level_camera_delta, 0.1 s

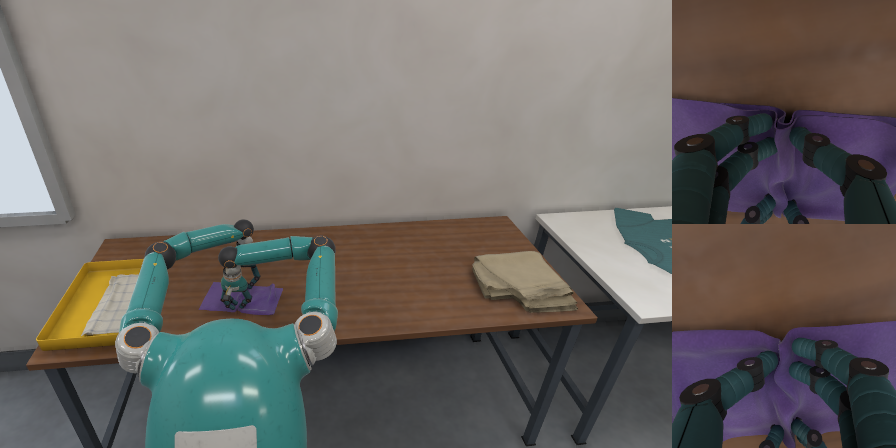R -353 1059 1185, -3 99 14, -99 -4 10, 10, tips 0 -14 145, 12 15 146, -12 11 147. L -341 1058 1294, -4 99 -12, 99 3 -10, 11, tips 0 14 146, 12 -18 146, -12 -11 147. Base. Camera 1877, 0 52 85, 100 0 0

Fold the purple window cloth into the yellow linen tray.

R501503500500500500491t500505500i500496500m500494500 L500504500499500500489t500495500i500504500m500506500 B500500500
